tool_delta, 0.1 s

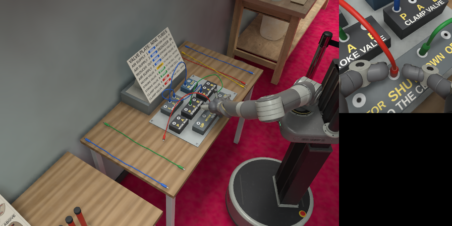R 255 1416 1358, -22 65 72, 96 0 29, 16, tips 0 -21 157, 30 126 156, 0 19 160, -30 124 157. Base. Camera 2344, 0 74 67, 100 0 0

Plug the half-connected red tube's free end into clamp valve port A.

R500500497500500500499t500501500i500499500m500500500r500501499 B500500500
